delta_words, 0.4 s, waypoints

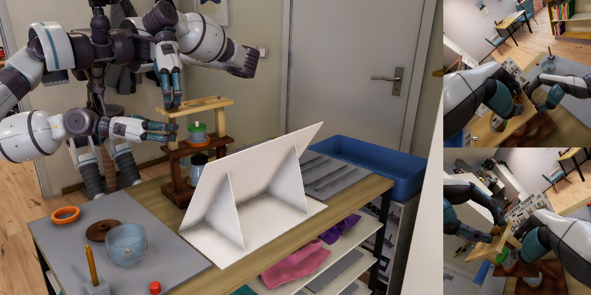R -170 344 1004, 81 25 52, 54 1 -84, 18, tips 22 39 153, 33 77 155, 5 78 154. L -162 259 1009, -1 100 1, -38 -1 92, 27, tips 20 -34 153, 34 -82 154, 9 -80 154. Base. Camera 588, -1 38 93, 100 3 0

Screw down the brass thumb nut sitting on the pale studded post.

R right 0 tipaway 0 close 15t502533487i496475489m501488496 L left 1 down 1 near 2 cw 4 tipright 1 close 24t503479493i499510497m499509497 B500500500
